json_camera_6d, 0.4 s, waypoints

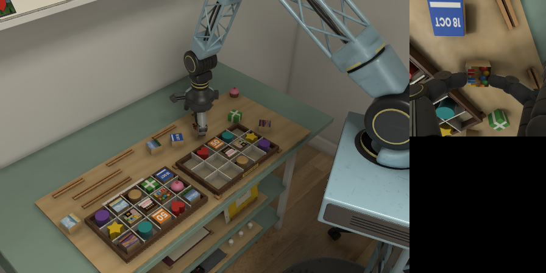R -21 -36 1542, -2 75 66, -17 -66 74, 34, tips 0 -30 158, 30 114 165, 0 28 160, -30 115 165. Base. Camera 987, 2 -78 -63
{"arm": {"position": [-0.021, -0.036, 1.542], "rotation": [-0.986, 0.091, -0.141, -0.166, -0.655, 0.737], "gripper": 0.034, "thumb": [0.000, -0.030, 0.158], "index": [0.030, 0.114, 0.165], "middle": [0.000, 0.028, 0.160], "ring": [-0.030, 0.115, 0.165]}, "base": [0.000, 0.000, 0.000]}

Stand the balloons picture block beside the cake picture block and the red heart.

{"arm": {"position": [-0.021, -0.038, 1.540], "rotation": [-0.986, 0.092, -0.141, -0.166, -0.655, 0.737], "gripper": 0.019, "thumb": [0.000, -0.027, 0.157], "index": [0.030, 0.104, 0.171], "middle": [0.000, 0.023, 0.158], "ring": [-0.030, 0.107, 0.170]}, "base": [0.000, 0.000, 0.000]}
